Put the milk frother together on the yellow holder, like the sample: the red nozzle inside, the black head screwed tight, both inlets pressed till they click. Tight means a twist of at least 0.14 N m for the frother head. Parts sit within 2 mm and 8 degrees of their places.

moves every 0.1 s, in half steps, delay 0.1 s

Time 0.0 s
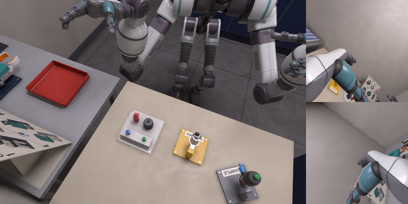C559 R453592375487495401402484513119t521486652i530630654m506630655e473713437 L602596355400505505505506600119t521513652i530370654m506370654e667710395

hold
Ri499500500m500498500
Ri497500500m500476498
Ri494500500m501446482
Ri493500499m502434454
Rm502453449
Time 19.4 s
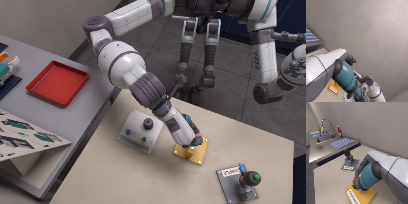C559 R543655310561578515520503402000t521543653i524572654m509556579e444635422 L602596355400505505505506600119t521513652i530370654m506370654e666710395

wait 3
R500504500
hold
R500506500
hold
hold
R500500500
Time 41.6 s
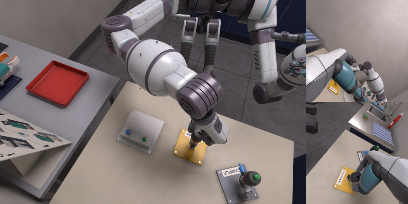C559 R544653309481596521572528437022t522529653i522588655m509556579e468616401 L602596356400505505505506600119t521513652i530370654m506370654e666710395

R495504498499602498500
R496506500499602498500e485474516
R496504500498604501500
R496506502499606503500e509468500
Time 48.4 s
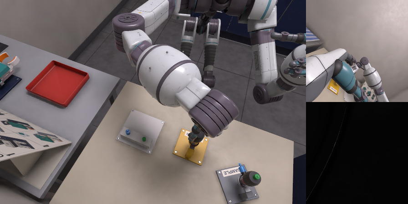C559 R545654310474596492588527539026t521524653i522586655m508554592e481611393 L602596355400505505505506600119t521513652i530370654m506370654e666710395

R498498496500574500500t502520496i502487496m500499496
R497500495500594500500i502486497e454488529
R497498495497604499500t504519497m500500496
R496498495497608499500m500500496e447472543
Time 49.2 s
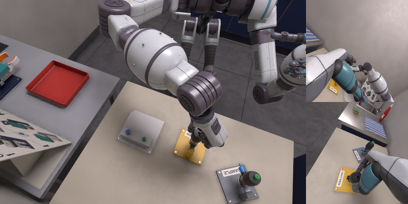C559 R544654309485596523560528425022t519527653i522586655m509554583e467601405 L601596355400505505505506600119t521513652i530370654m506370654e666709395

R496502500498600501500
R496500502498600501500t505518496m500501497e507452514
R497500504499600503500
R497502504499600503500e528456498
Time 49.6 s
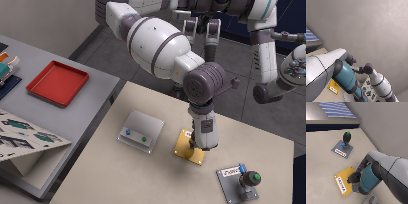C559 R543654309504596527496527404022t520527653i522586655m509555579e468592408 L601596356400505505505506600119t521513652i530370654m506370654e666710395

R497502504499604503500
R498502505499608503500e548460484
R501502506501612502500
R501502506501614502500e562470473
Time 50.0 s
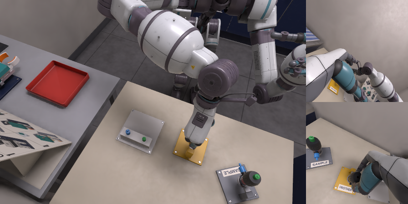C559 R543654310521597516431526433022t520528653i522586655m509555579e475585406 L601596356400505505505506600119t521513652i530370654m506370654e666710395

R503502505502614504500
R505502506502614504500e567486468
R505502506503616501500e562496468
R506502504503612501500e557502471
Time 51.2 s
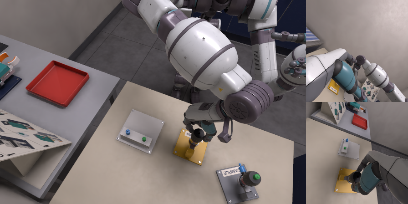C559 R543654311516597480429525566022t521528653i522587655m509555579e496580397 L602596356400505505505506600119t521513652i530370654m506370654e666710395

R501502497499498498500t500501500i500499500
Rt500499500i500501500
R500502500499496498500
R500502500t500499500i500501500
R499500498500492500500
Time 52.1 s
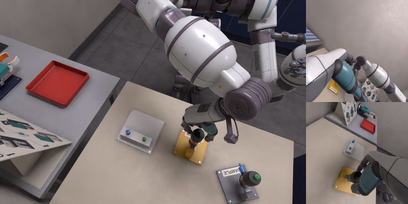C559 R543654311522597487411525539031t521522653i521594655m509554582e491579400 L602596355400505505505506600119t521513652i530370654m506370654e666710395

R495500494497386499500i500499500m500500508
R497500493497386499500e425534525
R498498490497384499500i500499500m500500503e428536525
R499500489497384499500m500500502e433534527
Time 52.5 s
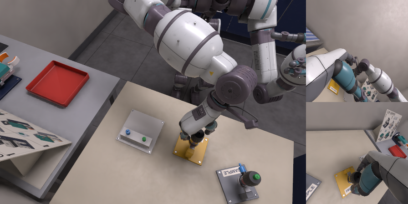C559 R543654310525597508411526462032t521522653i521594655m509554591e478584405 L602596356400505505505506600119t521513652i530370654m506370654e666710395

R503500492496388497500e440532527
R504498494496394497500
R505498496496398497500e458538514
R505500496498402496500
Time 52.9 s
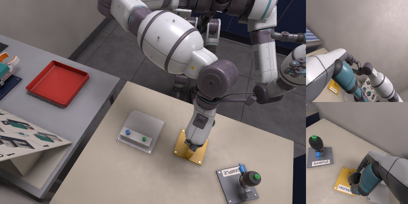C559 R543654309511597523465525410031t521522653i521594655m509554593e468590408 L602596356400505505505506600119t521513652i530370654m506370654e666710395

R506500495498404496500e476544500
R507502497498404496500e483552493
R508500498499404498500e494558483
R507500501501404497500e505554478
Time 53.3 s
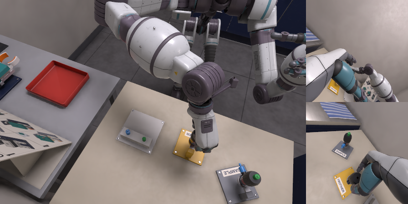C559 R544654309494597525532525409031t521522653i521594655m509554593e465600407 L602596355400506505505506600119t521513652i530370654m506370654e666709395

R507500501501404497500
R507502501501402497500
R508502503502400499500e536534465
R507502506502398499500
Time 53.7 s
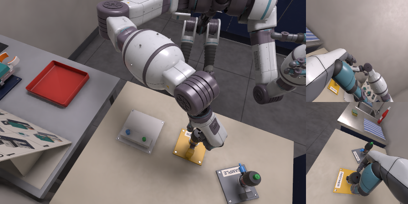C559 R544654308480597515583525451031t522522653i521594655m509554593e470609401 L601596355400506505505506600119t521513652i530370654m506370654e666710395

R506498508500394500500e551520462
R504500509500396500500e556514460
R503500507503404501500e557506466
R503502505503424501500e547502473
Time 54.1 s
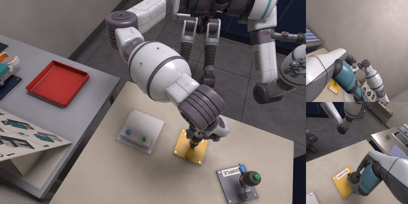C559 R545654309476597497595524520031t522522653i521594655m509554593e479613394 L601596355400506505505506600119t521513652i530370654m506370654e666710395

R504500503503456501500
hold
hold
hold
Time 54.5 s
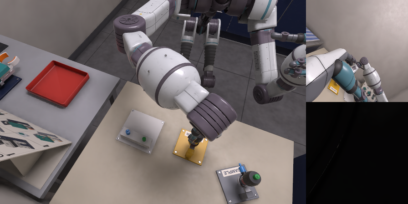C559 R545654309477597491586524545031t522522653i521594655m509554593e483613392 L602596355400505505505506600119t521513652i530370654m506370654e666710395

R498500501501502502500t500502500i500498500
R496500502t500505500i501495500
R497500504500502500500
R499500503500504500500t500504500i501495500
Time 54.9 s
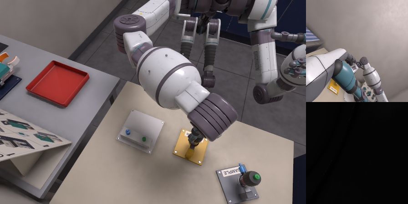C559 R545654310476597492586525545027t522525653i522591655m509554593e483613392 L602596355400505505505506600119t521513652i530370654m506370654e666710395

R499500503500508500500t500499500i500495500
R500500500500516500500
R501500497500540500500t501504499
R499500494500566500500t502512498i501493498m500500497
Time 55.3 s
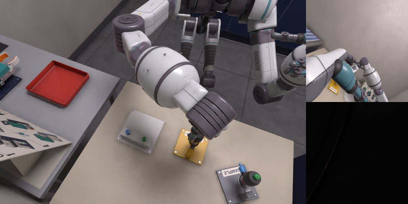C559 R545654310476597494590525536026t521524653i522587655m509554593e481613393 L602596355400505505505506600119t521513652i530370654m506370654e666710395

R497500495498590501500t502518497i502488497m500499496e449488533
R496500495497602499500t502518497i502486497m500499496
R496498497497604499500i502486497m500500496e443474543 Le500500500
R496500497497602499500i502485497m500500496
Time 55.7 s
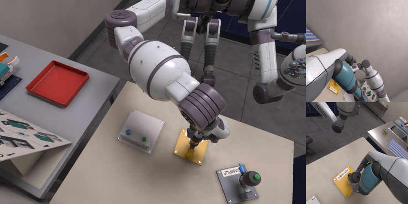C559 R544654309476597510593526475022t520528653i523586654m509553589e471610400 L601596355400505505505506600119t521513652i530370654m506370654e666710395

R496500497497600499500m500500496e461462539
R495500498497598499500t504516497m500500496
R496500500497596499500
R496500500497596499500m500500496e491458522
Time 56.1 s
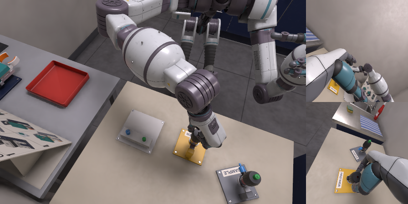C559 R543654309488597522554526420022t520528653i523586655m509554583e465602406 L601596355400505505505506600119t521513652i530370654m506370654e666710396

R496500500498596501500
R496502502499596503500
R496502502499598503500m500502498e522456500
R495502504499602503500e524476491
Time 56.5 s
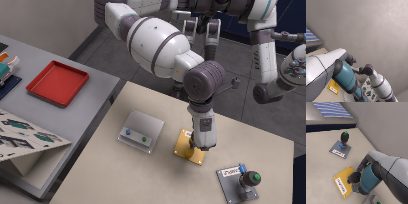C559 R543654309505597524491525404022t520527653i523586655m509554580e467594408 L601596356400505505505506600119t521513652i530370654m506370654e666710395

R498502505499606503500
R498502505499610503500
R500502504499612503500
R501502506501608502500e558484468
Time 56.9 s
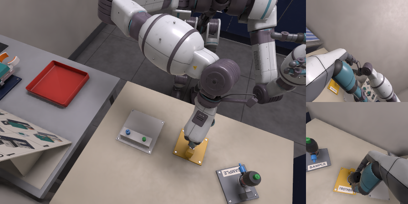C559 R542654310520597513426523437023t520528653i523586655m509556579e474591404 L601596356400505505505506600119t521513652i530370654m506370654e666710395

R502502504502594504500e560474473
R502502504502570504500
R503502501501536502500
R499502498503512501500
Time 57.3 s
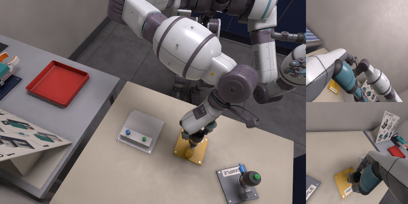C559 R543654310523597499403523489022t520528653i523586655m509556579e482588400 L602596356400505505505506600119t521513652i530370654m506370654e666710395

hold
hold
R502502499500516500500e512494497
R503502501500534500500t505516497
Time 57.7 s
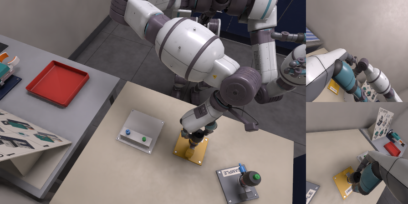C559 R543654310522597499403522492022t520528653i523586655m509556579e483588399 L602596356400505505505506600119t521513652i530370654m506370654e666710395

R503502501500544500500
R503502501502544499500
R503502501502544499500
R503502501500544500500e523498489
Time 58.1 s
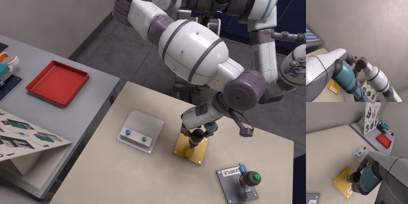C559 R543654311521597492405523521022t520528653i523586655m509556579e487589397 L602596356400505505505506600119t521513652i530370654m506370654e666710395

R504502500500544500500e525490492
R504502500502544499500e534478493
R504502500502544499500
R504502500502542499500e525492492
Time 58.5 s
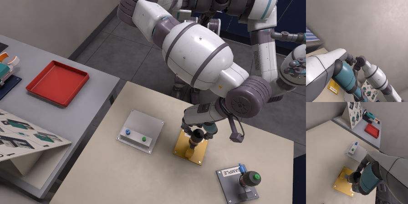C559 R543654311518597486416523549022t519528653i523586655m509556579e493585396 L601596356400505505505506600119t521513652i530370654m506370654e666710395

R504502500502530499500
R504502500502518499500e518484500
R504502498502512499500t508516497e519480502
R500500500500498500500e495508498
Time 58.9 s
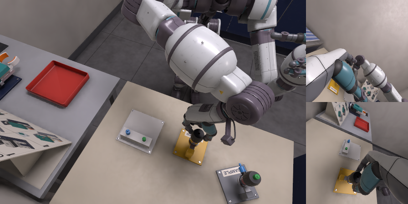C559 R543654311515597483426522564022t518528653i524586655m509556579e496582396 L601596355400506505505506600119t521513652i530370654m506370654e666710395

hold
R500502500
hold
Rt509516497i500485496
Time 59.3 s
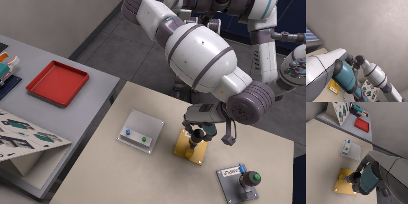C559 R543654311515597483424522562022t519528653i524586655m509556579e495585395 L601596355400506505505506600119t521513652i530370654m506370654e666710395

Rt509515497i501486496
Rt508509500i499495500m500500501
Rt505493503i498510502m500499504
Rt502475502i498531501m500498509
Rt499467500i499536499m500499511
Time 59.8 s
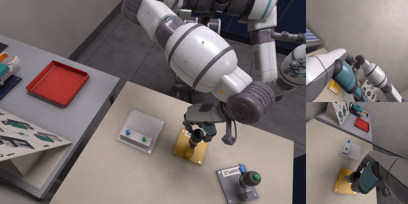C559 R543654311515597483425522562037t523520656i521599657m509554583e495585395 L602596356400505505505506600119t521513652i530370654m506370654e666710395

Rt499468497i501527497m500500509
Rt500480496i501514497m500501505
Ri500507498
hold
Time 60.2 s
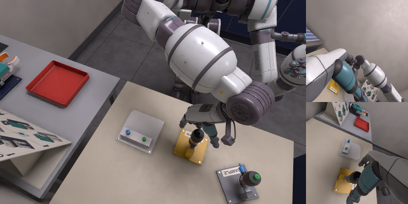C559 R543654311515597483425522562083t522488652i522628653m509554592e495585395 L602596355400505505505506600119t521513652i530370654m506370654e666710395

hold
R500476500t500506501i500498500
R496448500501496502500t500510502i500495502
R487418500505482502500t500512501i500492502
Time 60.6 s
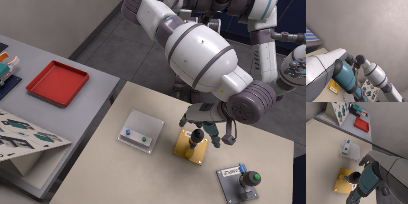C559 R543649311515598484425522562078t522492653i522627653m509555592e495583396 L601596355400505505505506600119t521513652i530370654m506370654e666710395

R473412499512464503500t500511500i500491501e509462518
R453432498520440504500t500511500i500490501e501468515
R437462497528420507500t500510500i500490500e489482514
R427488495531410510500t500509499i500490500e477492513
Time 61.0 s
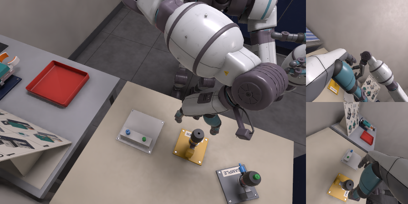C559 R534635311515599503405513530058t522506653i522614655m509555592e495577399 L602596356400505505505506600119t521513652i530370654m506370654e666710395

R424504494533406513500t500510493i500490499e470496516
R426514498530402517500t502511486i500491494e460492523
R428516501526400523500t502510484i501490489e451488532
R427516504520400528500t501506488i502491485e436482548
